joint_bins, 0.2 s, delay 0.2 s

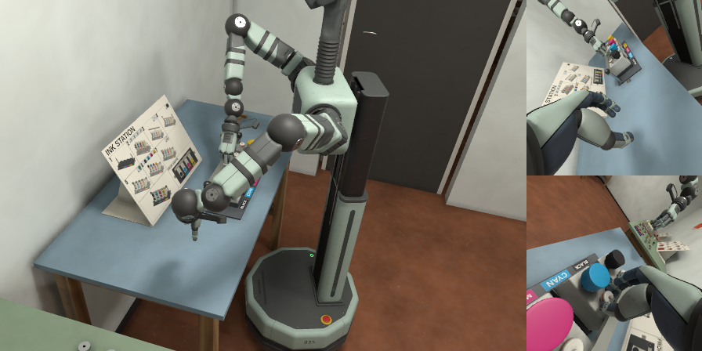R joints 124 17 39 130 7 11 -68, 349 7 933, 0 0 -100, 26 97 0, 15, tips 12 25 104, 20 52 105, 5 52 105, -9 37 46. L joints 137 44 -16 72 -35 -73 -98, 454 429 1011, 0 0 -100, 0 100 0, 39, tips 13 -14 105, 20 -65 105, 5 -65 105, -8 -34 56. Torso joints 760. Base. Camera 399 1325 1864, -11 -80 -59, -99 8 7

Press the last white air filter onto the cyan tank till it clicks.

128 128 128 128 128 128 128 77 128 123 128 128 132 128 128 132 128 128 128 129 128 128 128 128 128 128 128 121 128 128 128 128 128 128 128 128 128 128 128 128 128 128 128 128
